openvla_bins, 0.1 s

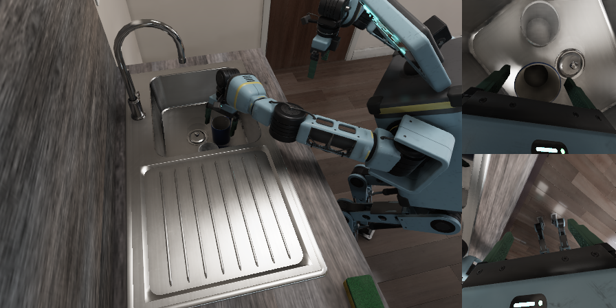R 302 -307 1059, 1 62 79, 54 -66 52, 110. L -46 -108 1225, -17 79 59, -83 -44 34, 110. Camera 1714, 0 -62 -78

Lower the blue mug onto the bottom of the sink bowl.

128 128 128 128 128 128 255 128 117 113 128 128 128 255
